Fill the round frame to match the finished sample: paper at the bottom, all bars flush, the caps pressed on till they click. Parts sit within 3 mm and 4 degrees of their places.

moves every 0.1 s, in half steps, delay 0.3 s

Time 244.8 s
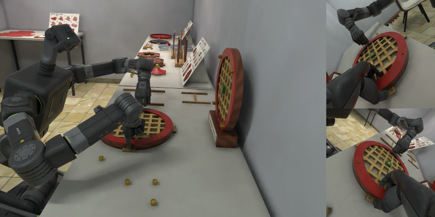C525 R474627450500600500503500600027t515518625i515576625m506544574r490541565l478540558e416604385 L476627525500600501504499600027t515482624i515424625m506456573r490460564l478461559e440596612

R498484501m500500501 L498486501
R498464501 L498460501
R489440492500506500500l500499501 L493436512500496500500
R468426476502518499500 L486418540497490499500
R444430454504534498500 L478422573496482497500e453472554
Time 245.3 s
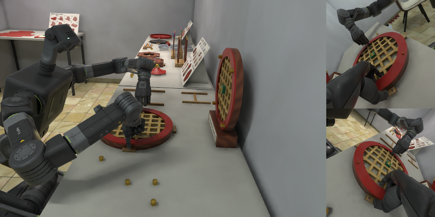C525 R474623450500600500503500600027t515518625i515576625m506544574r490540566l479540559e417603385 L476622525500600501504499600027t515482624i515424625m506456574r490460566l478461560e440595612

R422456436504546498500 L471440604494474496500e428484580
R412486425505554497500 L465464620495470498500e409500592
R409514424506556499500 L464478627493470499500e399516590
R424530435504548500500 L466478626495470498500e396514578
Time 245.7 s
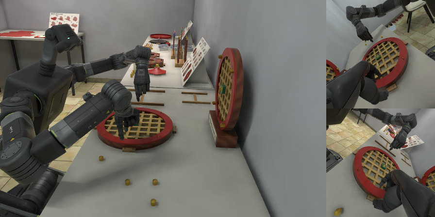C525 R465612443501600502522498598027t515518625i515576625m506544574r490540566l478539560e406599379 L473610536502600498493502600027t515482624i515424625m506456574r490460566l478461560e432590621

R448548457503532501500 L466480626495470498500e391514569
R474550479 L466478626495468498500e391510556
R492538493500506500500 L468478625495468498500
R497518499500502500500 L465478624495470498500
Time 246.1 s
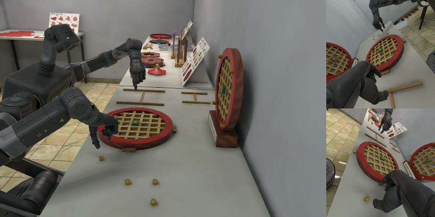C525 R451617430503600504551495586027t515518625i515576625m506544574r490540566l478539560e377598371 L466606560504600495473506596027t515482624i515424625m506456574r490460566l478461560e411592636

L463480625496470500500
R498502501 L465478624495470498500
L466478626495468498500
L465478624495470498500
